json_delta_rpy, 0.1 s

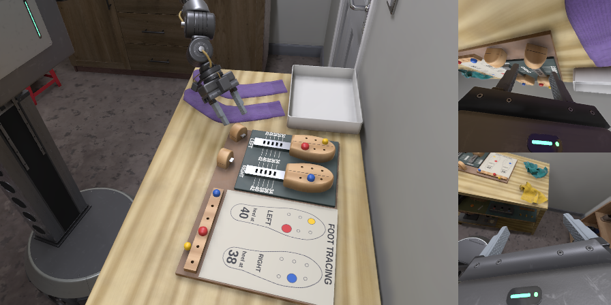R 215 -590 1177, 80 13 -58, 39 -85 34, 110. L 636 200 901, 61 -30 -73, 44 90 0, 63. Base. Camera 931 -567 1558, -27 66 -70, 93 35 -3

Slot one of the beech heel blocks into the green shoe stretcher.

{"left": {"position": {"x": 0.8, "y": -1.6, "z": -4.4}}}
